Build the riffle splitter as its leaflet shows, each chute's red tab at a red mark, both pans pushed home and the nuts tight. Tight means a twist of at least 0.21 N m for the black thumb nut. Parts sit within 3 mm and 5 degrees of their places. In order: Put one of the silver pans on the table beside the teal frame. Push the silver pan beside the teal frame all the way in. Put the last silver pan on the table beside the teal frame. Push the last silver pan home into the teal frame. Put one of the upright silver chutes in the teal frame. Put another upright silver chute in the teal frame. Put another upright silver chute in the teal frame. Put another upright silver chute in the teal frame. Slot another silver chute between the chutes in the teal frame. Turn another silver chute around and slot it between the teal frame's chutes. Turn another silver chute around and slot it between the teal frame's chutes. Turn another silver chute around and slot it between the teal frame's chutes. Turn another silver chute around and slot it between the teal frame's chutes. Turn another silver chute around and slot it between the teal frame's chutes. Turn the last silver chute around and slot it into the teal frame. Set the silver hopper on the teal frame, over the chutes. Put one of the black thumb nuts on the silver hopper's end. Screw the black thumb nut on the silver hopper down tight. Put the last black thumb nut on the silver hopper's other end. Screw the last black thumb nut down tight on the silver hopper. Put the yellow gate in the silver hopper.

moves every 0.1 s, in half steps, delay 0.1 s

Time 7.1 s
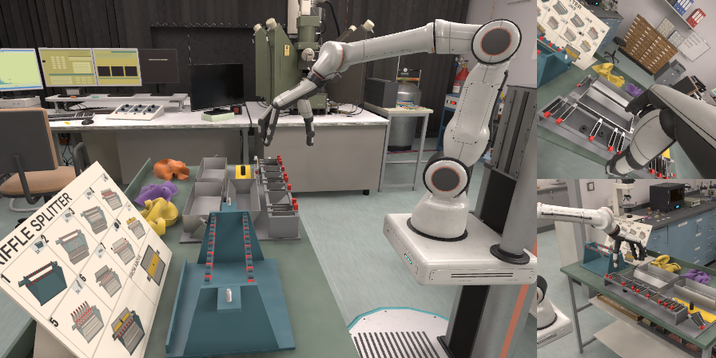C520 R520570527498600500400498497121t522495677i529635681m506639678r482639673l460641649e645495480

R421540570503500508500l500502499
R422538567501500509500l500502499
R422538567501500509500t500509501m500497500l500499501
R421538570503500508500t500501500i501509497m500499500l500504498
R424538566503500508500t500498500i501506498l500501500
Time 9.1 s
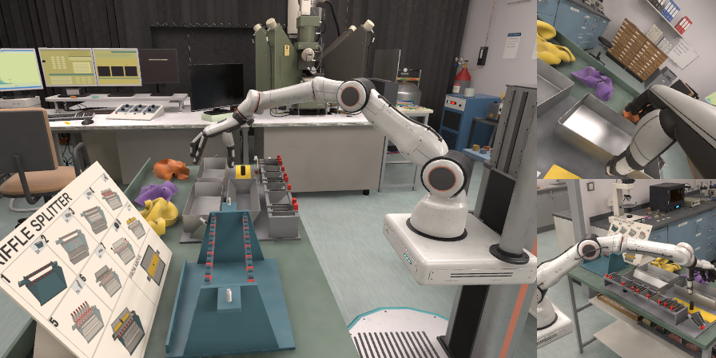C520 R451606586484599501401484494121t521495677i529636680m506638678r482639673l460639650e576533531

Rt500510501i500506498m500497500
Rt500517502i500501500m500496500
Ri500499500
R502496496t500490499i501502498m500503500l501497502
R502496496t500484498
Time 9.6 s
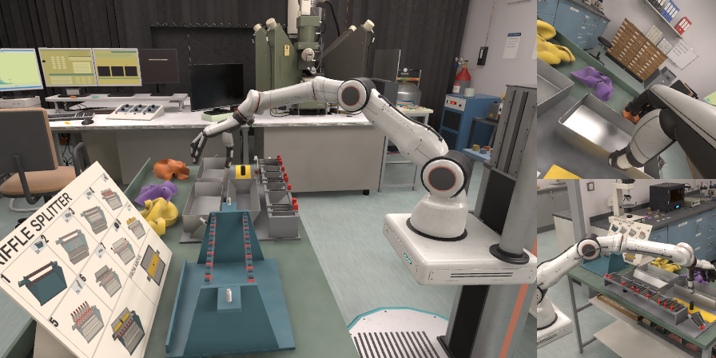C520 R451606586483599501402484494105t522508678i529636680m506634678r482639673l460639650e576533530

Rl501500500
Rt500496499i500501499l500502499
Rt500501500
R503502498
R502514496
R501528497500498500500
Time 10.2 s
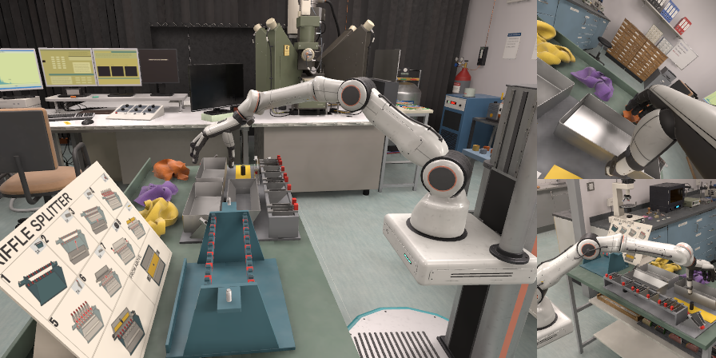C520 R451607586483599501402483494122t521494677i530638678m506638678r482639673l461637651e576532530

R501538497499498498500
R501538497
R501528497502500499500
R502516496502498499500
hold
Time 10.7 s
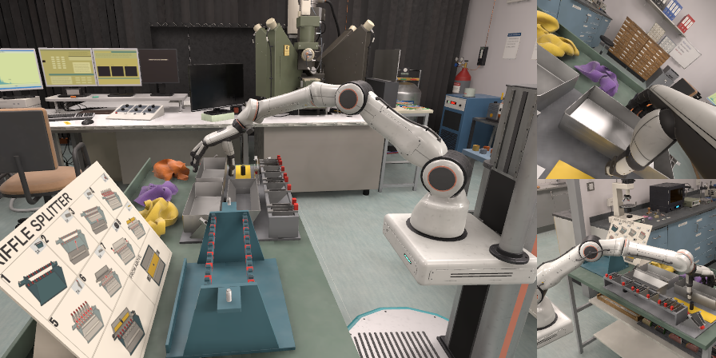C520 R451616586484599501401485494122t521494677i530638678m506638678r482639673l461637651e575535531

hold
hold
Rt500505500i500495500m500495500r500495500l500495502
hold
Rt500505500i500495500m500495500r500495500l500495502
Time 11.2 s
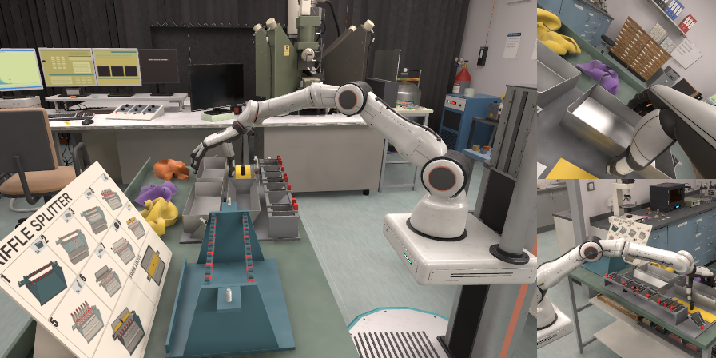C520 R451617585485599501401485493116t522498677i530635678m506635678r482636673l462632653e574536531

Rt500505500i500499500m500495500r500495500l499494501
Rt500505500i500501500m500499500r500495500l499495501
Rt500505500i500501500m500501500r499500500
Rt500505500r500501500l499501499
Rt499500500
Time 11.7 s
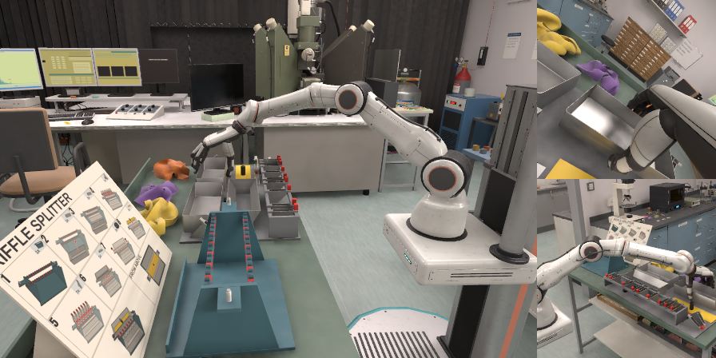C520 R451616585485599501401485492107t522505677i530634678m506633678r482632673l462621657e574536531

Rt500509501i500494501m500497500r500498500l499509497
Rt500520500i500489501m500493500r500497500
R502500499t501528499i499485501m500491500r500496500
Rr500495500l499504499
Rt501527499i499486501m500491500l499502500
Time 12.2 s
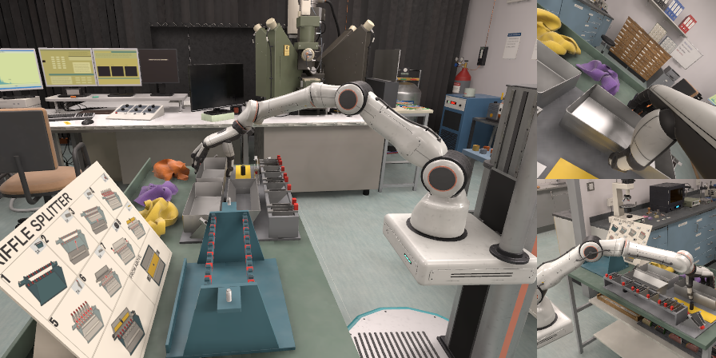C520 R451617585485599501401485493102t521508677i530631678m506631678r482632672l462625655e574536531

hold
Rt501528498r500495501l499502499
hold
hold
R502482499
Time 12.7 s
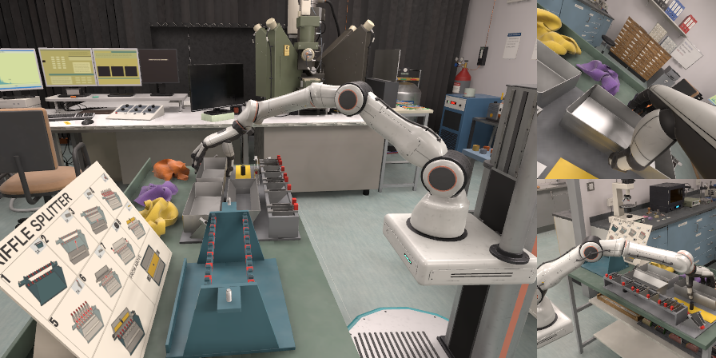C520 R451617585485599501401485492102t521508677i530631678m506631678r482632673l461628654e574536531

R503462498
R505434492
R508416483
R513404465
R521406451
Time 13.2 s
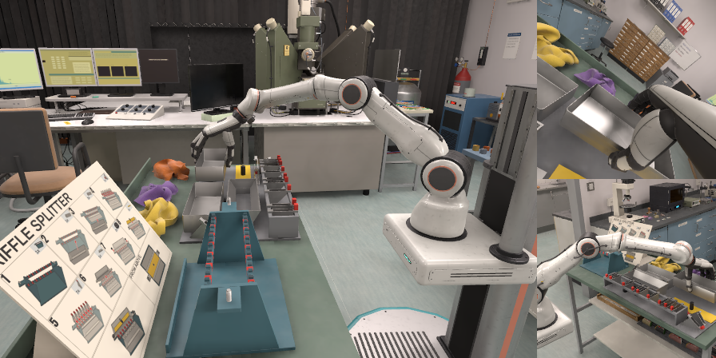C520 R452603583484599501401485493102t522508677i529631678m505631678r482631673l461629654e577531529

R523404444
R527406442500498500500
R530414433
R534426423
R537440414t499528498r501496500
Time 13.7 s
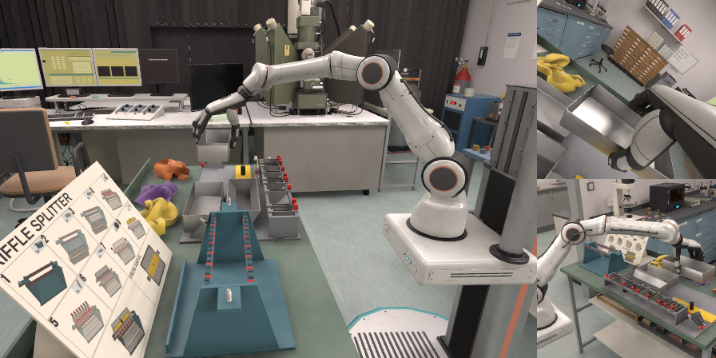C520 R459579567484599501402484492102t522508677i529631678m505631678r482631673l461629654e587515518

R540454407
R541468402
R543478401
R545488397497498499500
R543494401
